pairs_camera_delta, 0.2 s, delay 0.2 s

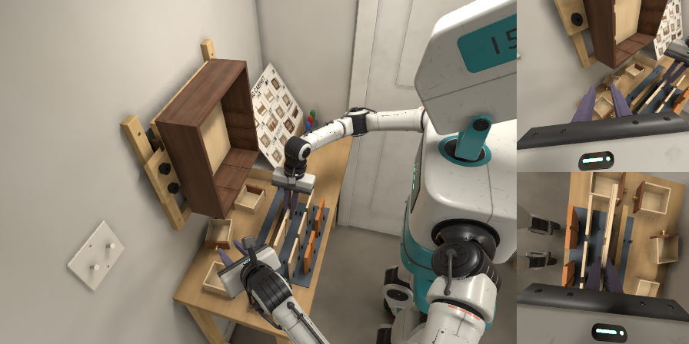R 103 142 1115, -5 82 57, -94 -24 26, 10. L -74 201 854, -39 -10 92, 84 -44 31, 35. Base. Camera 1040, -11 -70 -70

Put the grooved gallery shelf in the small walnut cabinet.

R: position x=-5 y=-50 z=-42 rotation rx=+3.8 ry=-12.9 rz=+14.0 grip=-10 | L: position x=+0 y=-1 z=-1 | base forward=+0 left=+0 turn_left=+0.0
